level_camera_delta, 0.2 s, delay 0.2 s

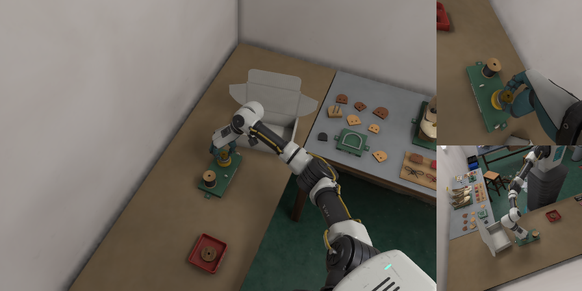R -27 1162 781, 0 100 0, -98 0 -21, 26, tips 15 26 124, 24 67 125, 7 68 125, -10 40 65, -21 39 59. Base. Camera 2051, -3 82 58, 100 4 0

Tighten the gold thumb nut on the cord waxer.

R502500500500564500484t501514497i499493498m499493498r500500495l501500496 B500500500
